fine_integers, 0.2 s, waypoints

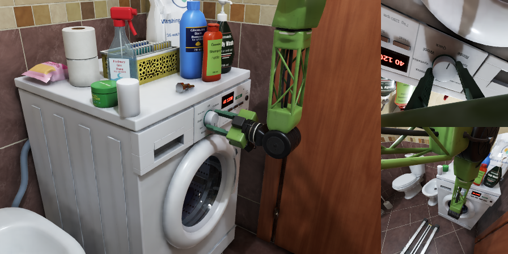R 990 148 750, 88 47 0, -38 71 -60, 49. Camera 105 640 1188, 82 -39 -42, -42 -91 1
98964,14799,74980,-8447,13245,-1217,4939

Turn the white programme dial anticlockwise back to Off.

98884,14887,74945,-10769,11693,-3972,4100
